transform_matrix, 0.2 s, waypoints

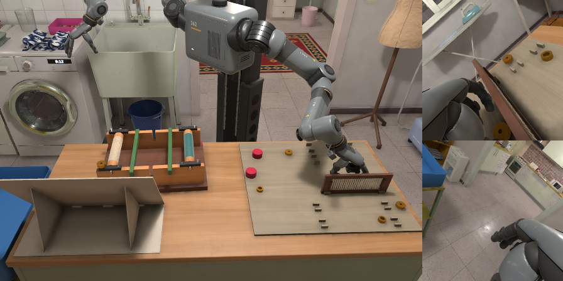R 424 -510 224, 0 0 -100, 91 -42 0, 96, tips 17 -13 122, 29 106 123, 6 107 125, -18 107 121. L 144 700 39, 0 0 -100, 66 -75 0, 25, tips 17 -17 108, 27 -75 109, 6 -44 75, -13 -40 66. Base. Camera 1098 958 839, -58 -55 -60, -69 72 1
right matrix: 0.424 0.906 0.002 0.424 0.906 -0.424 -0.005 -0.510 -0.003 0.004 -1.000 0.224; gripper: 0.096; thumb: 0.017 -0.013 0.122; index: 0.029 0.106 0.123; middle: 0.006 0.107 0.125; ring: -0.018 0.107 0.121
left matrix: 0.754 0.657 0.003 0.144 0.657 -0.754 -0.001 0.700 0.002 0.003 -1.000 0.039; gripper: 0.025; thumb: 0.017 -0.017 0.108; index: 0.027 -0.075 0.109; middle: 0.006 -0.044 0.075; ring: -0.013 -0.040 0.066
base: 0.000 0.000 0.000

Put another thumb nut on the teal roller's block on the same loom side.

left matrix: 0.756 0.655 0.003 0.144 0.655 -0.756 0.001 0.700 0.003 0.001 -1.000 0.038
